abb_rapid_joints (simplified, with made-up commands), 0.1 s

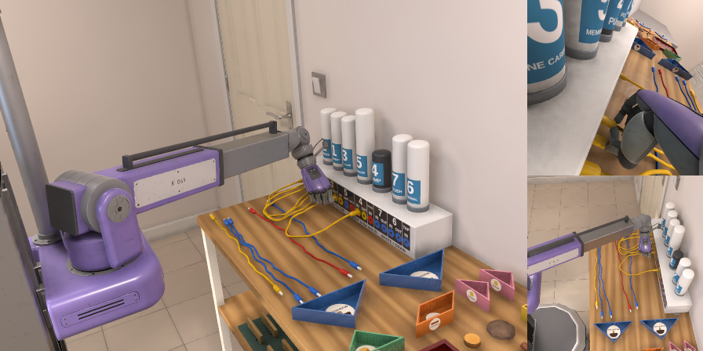R joints -27 81 288 -28 -91 131, 766 263 30, 20 13 -97, -13 -98 -16, 0, tips 17 37 105, 19 58 103, 6 36 86, -8 31 78, -18 32 70. Torso joints 707. Base. Camera -7 -1036 767, 37 85 -38, 89 -44 -11
MoveAbsJ [-27.2,81.3,288.3,-27.9,-91.0,130.9], v10, fine, tool0;
g_MoveTo 0.0;
Set_thumb [17.5,36.5,104.7];
Set_index [19.1,58.2,103.5];
Set_middle [6.4,36.0,85.7];
Set_ring [-8.3,31.3,77.9];
Set_little [-18.0,31.8,69.6];
Set_torso [706.8];
Set_base [0.0,0.0,0.0];

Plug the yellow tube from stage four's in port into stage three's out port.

MoveAbsJ [-27.2,81.3,289.0,-27.9,-91.1,131.0], v30, fine, tool0;
Set_thumb [18.6,34.9,104.9];
Set_index [19.1,60.2,104.5];
Set_middle [6.4,36.2,86.3];
Set_ring [-8.3,31.5,78.2];
Set_little [-17.2,32.0,69.7];
Set_base [0.1,0.0,0.0];
